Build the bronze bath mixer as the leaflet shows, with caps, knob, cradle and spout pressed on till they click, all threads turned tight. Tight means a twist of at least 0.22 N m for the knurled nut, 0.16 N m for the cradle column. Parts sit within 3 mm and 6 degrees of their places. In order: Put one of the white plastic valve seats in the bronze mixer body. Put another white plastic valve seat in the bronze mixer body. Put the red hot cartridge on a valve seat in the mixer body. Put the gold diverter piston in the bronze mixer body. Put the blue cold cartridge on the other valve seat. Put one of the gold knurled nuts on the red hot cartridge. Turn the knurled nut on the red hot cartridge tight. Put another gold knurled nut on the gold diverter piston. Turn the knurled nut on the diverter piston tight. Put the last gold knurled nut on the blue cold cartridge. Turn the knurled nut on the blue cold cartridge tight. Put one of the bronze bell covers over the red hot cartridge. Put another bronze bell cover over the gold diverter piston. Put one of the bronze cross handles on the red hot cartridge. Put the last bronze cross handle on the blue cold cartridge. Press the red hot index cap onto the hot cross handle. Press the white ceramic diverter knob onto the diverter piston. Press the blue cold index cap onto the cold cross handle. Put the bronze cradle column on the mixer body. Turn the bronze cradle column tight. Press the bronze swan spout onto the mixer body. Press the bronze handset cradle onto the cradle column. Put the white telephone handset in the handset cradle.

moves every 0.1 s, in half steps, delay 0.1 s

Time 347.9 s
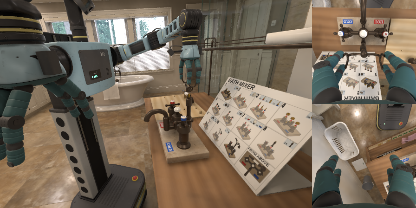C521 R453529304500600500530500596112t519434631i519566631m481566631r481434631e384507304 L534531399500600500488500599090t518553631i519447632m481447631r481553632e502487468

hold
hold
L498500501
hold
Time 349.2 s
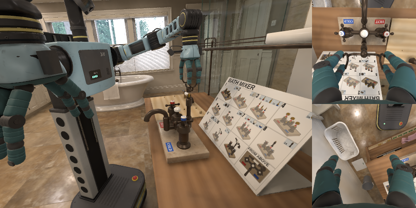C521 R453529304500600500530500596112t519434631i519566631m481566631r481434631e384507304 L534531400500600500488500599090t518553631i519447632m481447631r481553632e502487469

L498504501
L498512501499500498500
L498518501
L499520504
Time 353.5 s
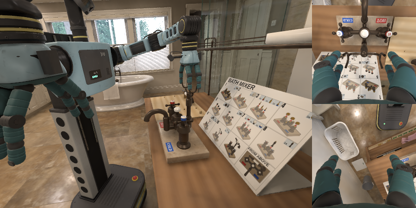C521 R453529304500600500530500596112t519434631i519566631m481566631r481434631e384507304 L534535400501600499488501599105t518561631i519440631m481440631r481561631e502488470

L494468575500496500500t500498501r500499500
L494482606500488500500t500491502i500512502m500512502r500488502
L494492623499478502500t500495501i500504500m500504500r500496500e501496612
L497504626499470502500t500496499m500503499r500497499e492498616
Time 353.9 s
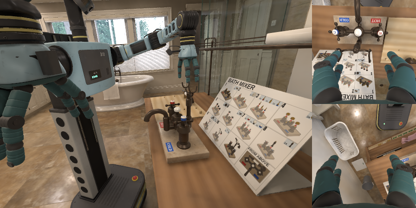C521 R453529304500600500530500596112t519434631i519566631m481566631r481434631e384507304 L534530412502600499485501599096t518557632i519444632m481444632r481556632e503487485

L498512624501466502500t500498499i500501499m500501499r500499499e487508608
L500526622501460502500t500497499i500502499m500502499r500498499e482516605
L503538619501458502500t500495500i500508499m500509500r500491500
L505554613501452502500t500495500i500509500m500504500r500496500
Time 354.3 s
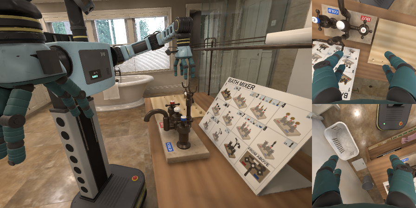C521 R453529304500600500530500596112t519434631i519566631m481566631r481434631e384506304 L534533433501600499464501593090t518553631i519447632m481446631r481554631e500489505

L506564607501452502500t500490500i500509500m500509500r500491500
L510572602502448501500t500494501i500507501m500508501r500492501
L511576598500448500500t500484500i500523499m500525499r500475499
L513578597500446500500t500495500i500504500m500504500r500493500
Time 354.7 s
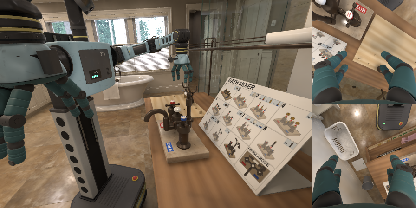C521 R453529304500600500530500596112t519434631i519566631m481566631r481434631e384506304 L535544451501600499439501579072t518544631i519456632m481455632r481545632e495495519

L515574597500446500500t500492499i500507499m500506499r500494499
L517570598502444501500t500496499i500501499m500501499r500499499e464522550
L519566600502444501500t500492499i500515498m500515498r500486498
L522560603500446500500t500496500i500504500m500504500r500495500
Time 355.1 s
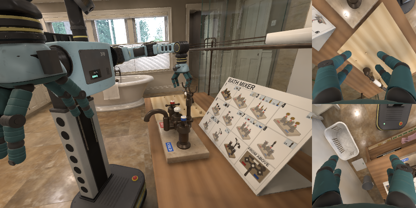C521 R453529304500600500530500596112t519434631i519566631m481566631r481434631e384507304 L538557468500600500416501555053t518535631i519465631m481465631r481535631e488500528

L523556606500448500500t500495500i500505500m500505500r500495500
L527552609500450500500i500501500m500501500r500499500
L530546612500452500500t500489498i500517496m500517496r500483496
L532542612502454501500t500497500i500501500m500502500r500499500
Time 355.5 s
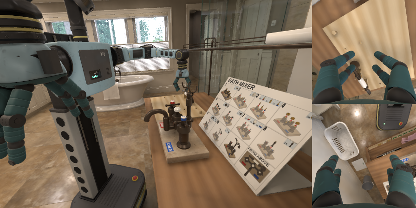C521 R453528304500600500530500596112t519434631i519566631m481566631r481434631e384507304 L543567486500600499403500526041t518529631i519472631m481472631r481528631e482503534

L536538611502458499500t500489498i500517496m500517496r500483496
L539534610502460499500t500503502i500493502m500494502r500507502
L543530609501466498500t500503501e502504501
L548528608501472498500m500490502e513502491
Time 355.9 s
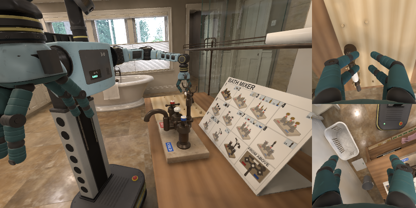C521 R453529304500600500530500596112t519434631i519566631m481566631r481434631e384506304 L549574505500600500400500500025t518523630i519481630m481481630r481519630e480505536

L549526602501480498500
L542522582
L533516556
L519508530
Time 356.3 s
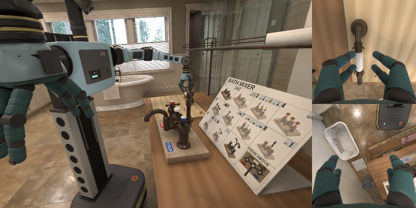C521 R453529304500600500530500596112t519434631i519566631m481566631r481434631e384506304 L557578522500600499401500489037t518527631i519473631m481473631r481527631e484506533

hold
hold
hold
hold
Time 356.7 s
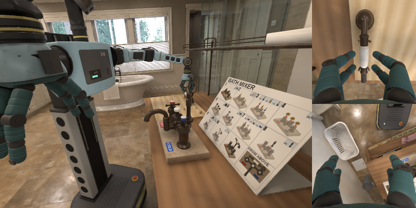C521 R453528304500600500530500596112t519434631i519566631m481566631r481434631e384506304 L559579525500600500401500489037t518527631i519473631m481473631r481527631e485507532

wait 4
L499498498
hold
hold
hold
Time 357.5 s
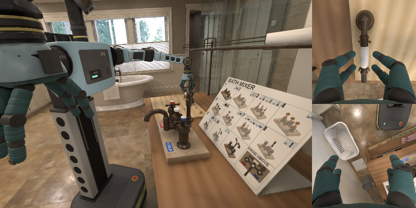C521 R453529304500600500530500596112t519434631i519566631m481566631r481434631e384506304 L559579524500600500401500489037t518527631i519473631m481473631r481527631e485507532

L498508499
L496518499
L496532499
L496538499
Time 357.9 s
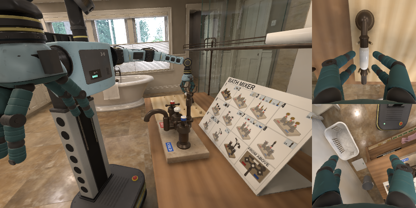C521 R453528304500600500530500596112t519434631i519566631m481566631r481434631e384506304 L559582524500600500401500489037t518527631i519473631m481473631r481527631e485508532

L498538499
L498530499
L498518501
L498508499500500500500
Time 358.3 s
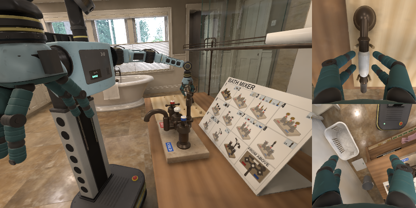C521 R453529304500600500530500596112t519434631i519566631m481566631r481434631e384506304 L559588524500600500401500489037t518527631i519473631m481473631r481527631e486510531

hold
Lt500494500i500506500m500506500r500494500
Lt500488500i500512500m500512500r500488500
Lt500488500i500512500r500488500
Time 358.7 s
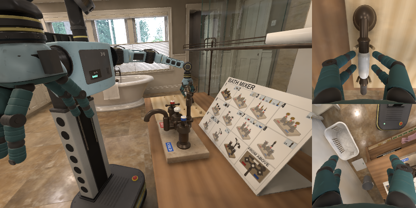C521 R453529304500600500530500596112t519434631i519566631m481566631r481434631e384506304 L559588524500600500401500489028t518522631i519477631m481477631r481523631e486510530

Lt500497499i500506499m500505499r500495499
Lt500490496i500517493m500516494r500483493
Lt500481490i500531483m500530484r500470484
Lt500475487i500537477m500537478r500463477
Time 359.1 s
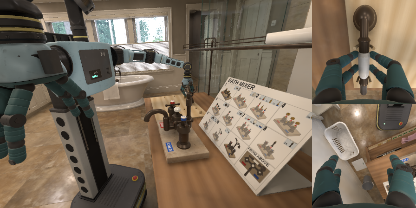C521 R453529304500600500530500596112t519434631i519566631m481566631r481434631e384506304 L559588524500600500401500489020t518518630i519482631m481482631r481518631e486510530

Li500536478m500535479r500464478
Lt500477489r500465479
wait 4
L498494499
hold
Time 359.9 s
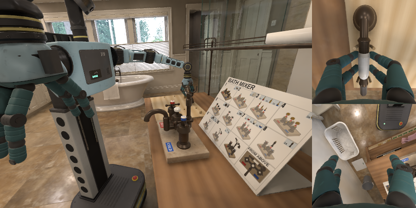C521 R453528304500600500530500596112t519434631i519566631m481566631r481434631e384506304 L559588524500600500401500489018t518517630i519482631m481482630r481517630e486510530

hold
hold
L498482501
L496464499
L496444499
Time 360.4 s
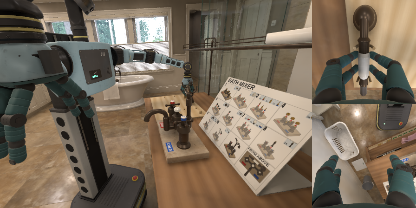C521 R453528304500600500530500596112t519434631i519566631m481566631r481434631e384506304 L559587524500600500401500489018t518517630i519482631m481482630r481517630e486509531

L490432491
L471442467
L447458434
L428466404
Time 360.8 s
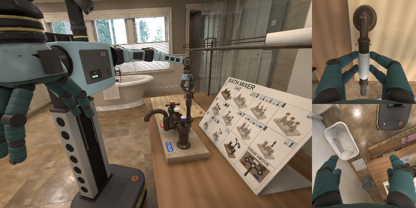C521 R453528304500600500530500596112t519434631i519566631m481566631r481434631e384506304 L557577521500600500401500489018t518517630i519482631m481482630r481517630e481506535

Re502498499 L423460386e471486523
L429446379498500499500e482484512
L437432380e498482501
L447418382498500499500e511480490
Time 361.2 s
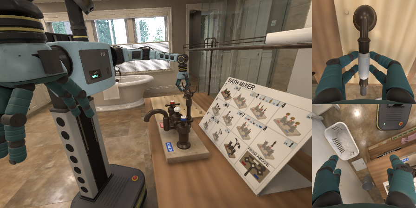C521 R453528304500600500530500596112t519434631i519566631m481566631r481434631e384506304 L545570502501600501401501489018t518517630i519482631m481482630r481517630e477504538

L458406385
L468400388498500499500
L476396390499500498500
L480394389
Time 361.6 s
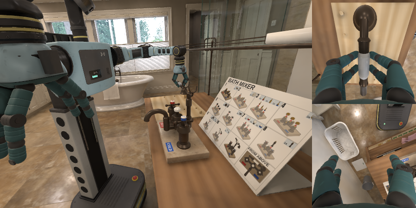C521 R453529304500600500530500596112t519434631i519566631m481566631r481434631e384507304 L538554483502600500401502489018t518517630i519482631m481482630r481517630e482500534

L484392388499500498500
L489394387e552450431
L491398386499500498500
L492406382
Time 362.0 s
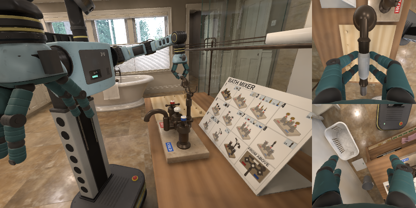C521 R453529304500600500530500596112t519434631i519566631m481566631r481434631e384507304 L536536463504600500401504489018t518517630i519482631m481482630r481517630e491492523

L493414378499500498500
L493424370
L495438366499500498500e532454382
L494458360
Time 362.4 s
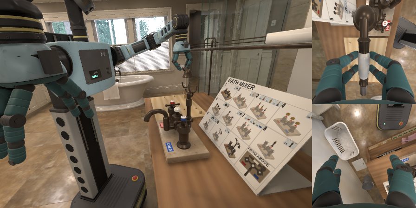C521 R453529304500600500530500596112t519434631i519566631m481566631r481434631e384507304 L535522441504600501401505489018t518517630i519482631m481482630r481517630e499484504

L494478360497500495500
L494504362
L494526368
L493550378
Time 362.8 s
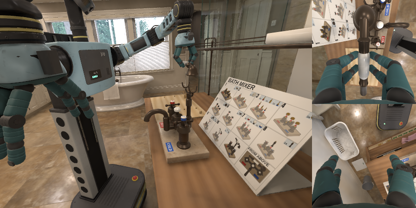C521 R453529304500600500530500596112t519434631i519566631m481566631r481434631e384507304 L535519417506600500401506489018t518517630i519482631m481482630r481517630e501481483

L493564395499500498500e499524404
L495560424e496520431
L498548454
L499528481
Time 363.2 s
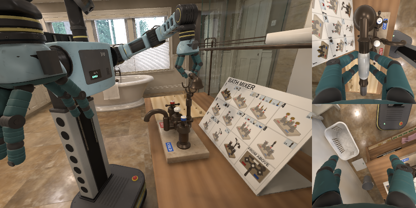C521 R453529304500600500530500596112t519434631i519566631m481566631r481434631e384507304 L534529399506600501401506489018t518517630i519482631m481482630r481517630e501484469

hold
hold
hold
L499498504498500499500
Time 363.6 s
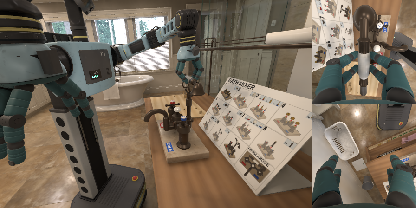C521 R453529304500600500529500596112t519434631i519566631m481566631r481434631e384507304 L534531397507600500401507489018t518517630i519482631m481482630r481517630e501485468

hold
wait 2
Lt501478490i500536477m500535479
hold
L498498506
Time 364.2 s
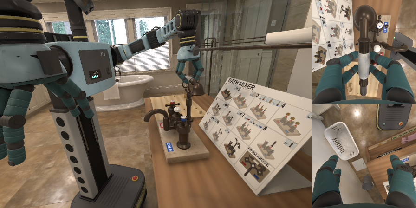C521 R453529304500600500530500596112t519434631i519566631m481566631r481434631e384507304 L534532397507600500401507488018t519517630i519482631m481482630r481517630e501485468

hold
hold
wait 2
L498504501
L498510501
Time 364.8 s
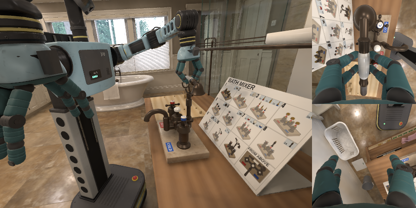C521 R453529304500600500530500596112t519434631i519566631m481566631r481434631e384507304 L534532398507600500401507488018t519517630i519482631m481482630r481517630e501485469

L497518503
L497524503
L497534503
L497540503
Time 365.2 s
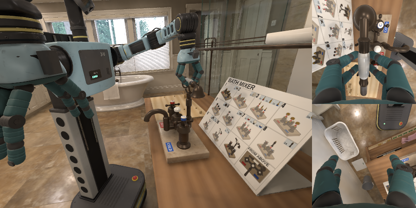C521 R453529304500600500530500596112t519434631i519566631m481566631r481434631e384507304 L534535398507600500401507489018t519517630i519482631m481482630r481517630e502487469

L497532503
hold
hold
hold
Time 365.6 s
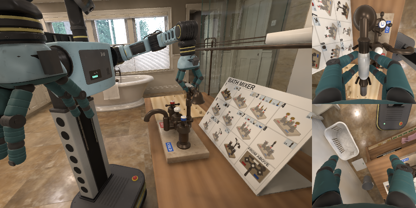C521 R453529304500600500530500596112t519434631i519566631m481566631r481434631e384507304 L534540398507600500401507488018t519517630i519482631m481482630r481517630e502489470

L497500503
Lt500484493i500529484m500528485r500473486
Lt500494498i500511496m500510496r500490496
Lt500501500i500499500m500499500r500501500
Lt500503500i500497500m500497500r500503500
Lt500505500i500496500m500496500r500505500
Lt500510501i500492500m500492500r500510500
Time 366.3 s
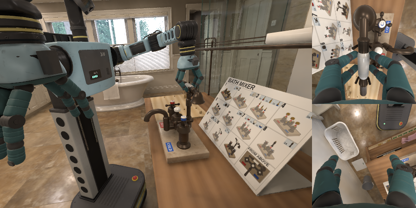C521 R453529304500600500530500596112t519434631i519566631m481566631r481434631e384507304 L534540398507600500401507489024t519519630i519479631m481479631r481519630e502489470

Lt500508501i500492500m500492500
Li500495500m500495501r500506501
L499498502
hold
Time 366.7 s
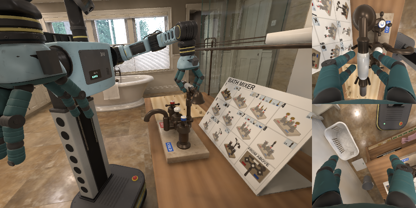C521 R453529304500600500530500596112t519434631i519566631m481566631r481434631e384507304 L534540398507600499401507488039t519528631i519472631m481472631r481528631e502489470

L499496502
L497484503
L499470504
L499452512
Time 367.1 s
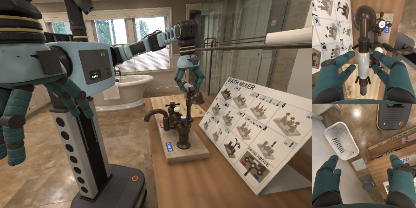C521 R453529304500600500530500596112t519434631i519566631m481566631r481434631e384507304 L534538398507600499401507488039t519528631i519472631m481472631r481528631e502488470

L500444523t500503500i500498500m500498500r500502500
L501452552e499474541
L505466582t500506500i500494500m500495500r500506500
L507480612m500495500
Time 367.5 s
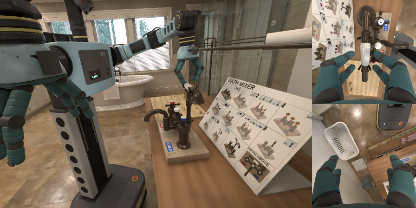C521 R453529304500600500530500596112t519434631i519566631m481566631r481434631e384507304 L534530405507600499401507488044t519531631i519470631m481470631r481530631e502484476

L510486631t500505500i500494500m500494500r500506500
L510496641t500505500i500494500m500494500r500506500
L509502643502500501500e482508621
L511508637
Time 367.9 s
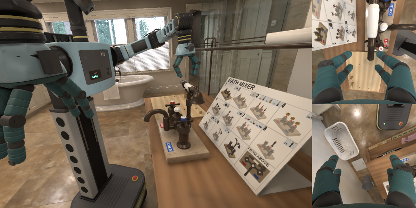C521 R453529304500600500529500596112t519434631i519566631m481566631r481434631e384507304 L536529427508600499401507488057t519537631i519464631m481464631r481537631e501485497

L511510627
L508510600
L506508572
L502504538
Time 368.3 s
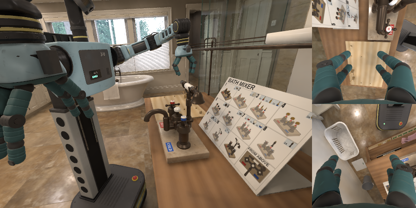C521 R453529304500600500530500596112t519434631i519566631m481566631r481434631e384507304 L538530446508600499401507488059t519537631i519462631m481463631r481538631e497488512

L500502516
hold
hold
hold
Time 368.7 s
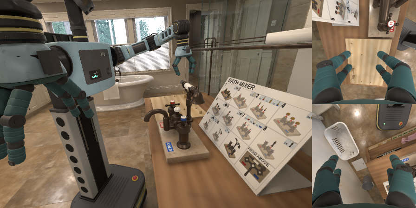C521 R453529304500600500530500596112t519434631i519566631m481566631r481434631e384507304 L538531447507600500401507489059t519537631i519462631m481463631r481538631e496488513

hold
hold
hold
hold
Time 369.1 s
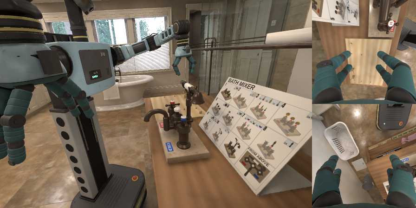C521 R453529304500600500530500596112t519434631i519566631m481566631r481434631e384507304 L538531447507600500401507489059t519537631i519462631m481463631r481538631e496488513

hold
hold
hold
hold
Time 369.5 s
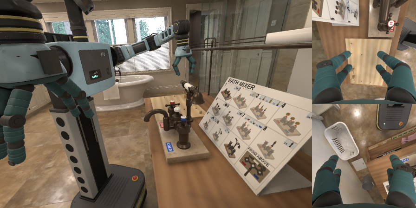C521 R453529304500600500530500596112t519434631i519566631m481566631r481434631e384507304 L538531447507600500401507489059t519537631i519462631m481463631r481538631e496488513

done
